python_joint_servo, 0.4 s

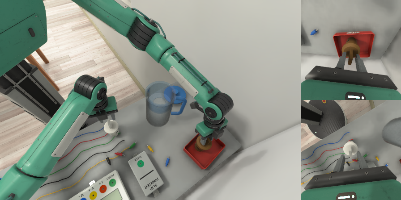R joints 45 18 -79 114 -132 101 -42, 387 9 938, 1 1 -100, 78 63 1, 40. L joints 61 8 -63 38 59 -66 -14, 801 114 894, 19 -16 -97, 63 78 0, 31. Torso joints 798. Base. Camera 655 -168 1507, -21 50 -84, 91 41 2
right.servo_j([0.786, 0.319, -1.375, 1.984, -2.299, 1.760, -0.737])
right.gripper.move(0.040)
left.servo_j([1.065, 0.142, -1.094, 0.660, 1.025, -1.153, -0.247])
left.gripper.move(0.031)
torso.move(0.798)
base.move(0.000, 0.000, 0.000)

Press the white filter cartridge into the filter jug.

right.servo_j([0.777, 0.325, -1.378, 1.972, -2.310, 1.745, -0.732])
left.servo_j([1.069, 0.153, -1.092, 0.687, 1.024, -1.169, -0.236])
left.gripper.move(0.036)
